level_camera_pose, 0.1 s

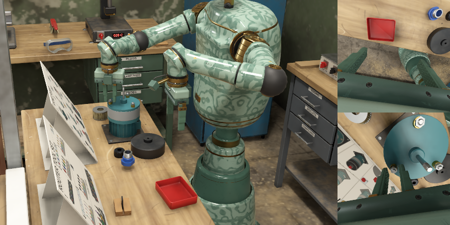R -204 815 1744, 0 100 -1, 100 0 -7, 23. L 48 716 1397, 0 100 0, -29 0 96, 110. Base. Camera 979, 2 45 90, 100 -4 0
R449704686500600499600500493023 L512679599500600500471500596110 B500500500

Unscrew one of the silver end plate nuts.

R449704686500600499591500458023
